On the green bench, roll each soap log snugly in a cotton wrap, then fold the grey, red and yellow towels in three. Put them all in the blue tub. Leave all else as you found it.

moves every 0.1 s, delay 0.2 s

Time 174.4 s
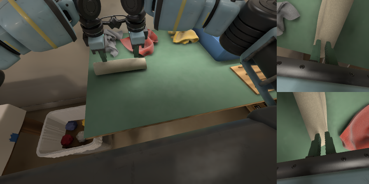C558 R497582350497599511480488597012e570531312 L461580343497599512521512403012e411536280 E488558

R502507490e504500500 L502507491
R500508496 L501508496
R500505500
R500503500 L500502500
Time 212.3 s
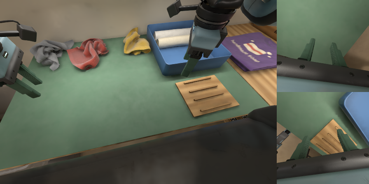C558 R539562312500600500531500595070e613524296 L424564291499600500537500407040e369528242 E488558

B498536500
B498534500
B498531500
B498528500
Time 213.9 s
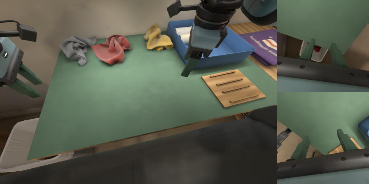C558 R539562312500600500531500595070e613524296 L424564291499600500537500407040e369528242 E488558

hold
E509498
E528493
E546489
E549488
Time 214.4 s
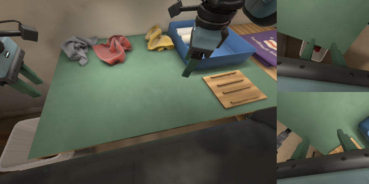C558 R542562310500600500535500594070e615524292 L427564294499600500534500406040e370528247 E490557

E534492
hold
hold
hold
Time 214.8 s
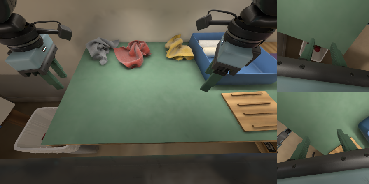C555 R554562301500600500550500587070e624525271 L438565305499600500517500402040e374529268 E500555

hold
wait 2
L501500501500497500500
L502500503501495499503
L503500505501493499500
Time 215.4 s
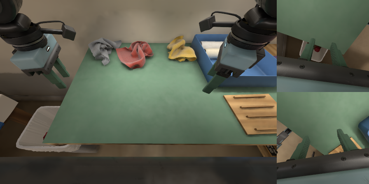C555 R555562301500600500550500586070e624525271 L439565305499600500519500402040e374529269 E500555

L504500506501492499500
L505501507502490499500
L504501508502489499500
L504502510502488499500
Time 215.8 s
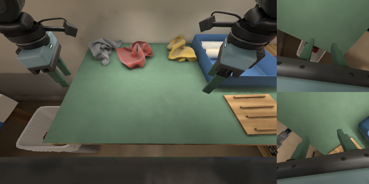C555 R555562301500600500550500586070e624525271 L441565308501600502530502405043e375529270 E500555

L505502513502486499504
L506502514502485498500
L506502516503485498500
L506503517503485499500
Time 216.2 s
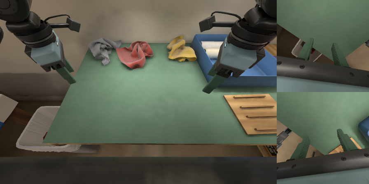C555 R555562301500600500550500586070e624525271 L443566313502600505549503413047e377529272 E500555

L505503518502485499504
L505504519502485498500e506498506
L505505520503485498500
L505505520503484498500
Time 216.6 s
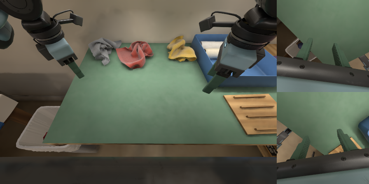C555 R555562301500600500550500586070e624525271 L445567321503600509568504427051e381529275 E500555

L505505521502484498504
L505505522502485499500
L505506523503485499500
L505507523503485498500
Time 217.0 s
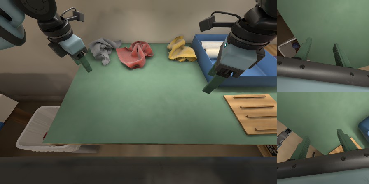C555 R555562301500600500550500586070e624525271 L447569330503599513584505445055e385530279 E500555

L504507523503485498503
L504506524503485499500
L504507524503485499500e513499509
L504508525503485498500
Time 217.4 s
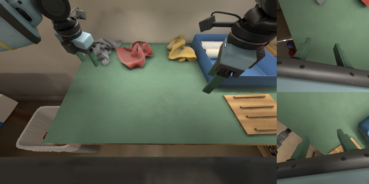C555 R555562301500600500550500586070e624525271 L449572341502598517594504466058e390531283 E500555

L504508526503485498500
L504511527502487498500
L504515529502491498503
L503517527502493499500
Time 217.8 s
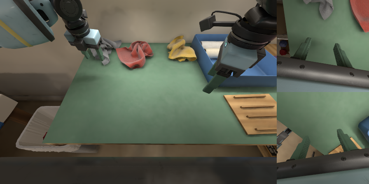C555 R555562301500600500550500586070e624524271 L451576352500598521599502488058e397532287 E500555

L503517524502495499500
L502516521502496499500
L502513518502497499500
L501511515501497500500e512502505
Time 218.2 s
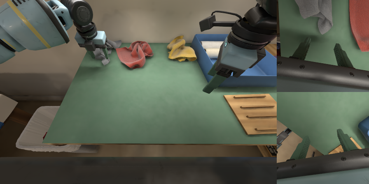C555 R555562301500600500550500586070e624524271 L452583363500597523600501496061e404536291 E500555

L501509512501497500500
L501505507
hold
hold
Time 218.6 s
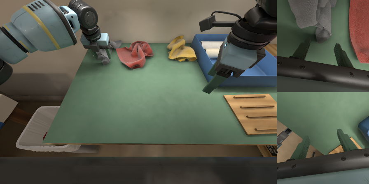C555 R555562301500600500550500586070e624525271 L452587368500597524600500500061e408538293 E500555

L500499500
L500500500
L500505502
L500511503
L500515504
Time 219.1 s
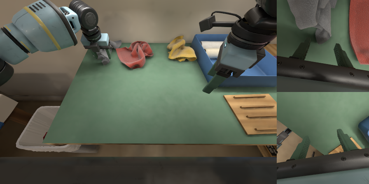C555 R555562301500600500550500586070e624525271 L452588369500597524600500500061e408538293 E500555

L500516505
L500515505
L499513504
L499508502
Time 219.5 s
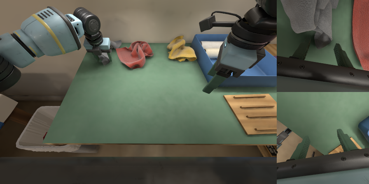C555 R555562301500600500550500586070e624525271 L452594371500597524600500500061e410542293 E500555

hold
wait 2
L500501501
hold
L500502500
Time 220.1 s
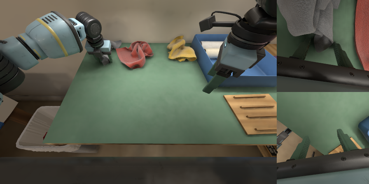C555 R555562301500600500550500586070e624525271 L452596371500597524600500500061e411543294 E500555

L500502500
L500502500
L500502501
L500502501
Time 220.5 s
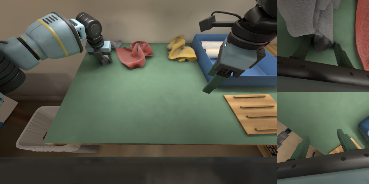C555 R555562301500600500550500586070e624525271 L452597372500597524600500500061e411543294 E500555

L500502500500500500496
hold
L500501500500500500496
hold
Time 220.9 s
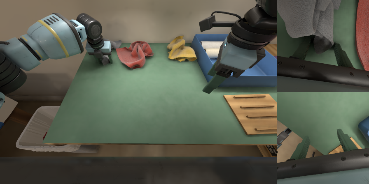C555 R555562301500600500550500586070e624525271 L452598372500597524600500500057e411543294 E500555

L500502500500500500496
hold
L499502500500500500497
hold
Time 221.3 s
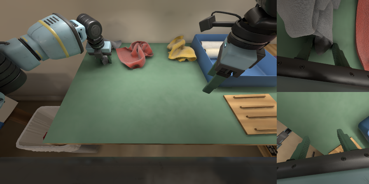C555 R555562301500600500550500586070e624525271 L452598372500597524600500500049e411544294 E500555

L499502500500500501496
hold
L499502500500500500496
L499503500
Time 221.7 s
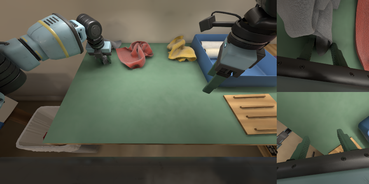C555 R555562301500600500550500586070e624525271 L452598372500597525600500500043e411544294 E500555

L498503501499500500496
hold
L499502500500500501497
hold
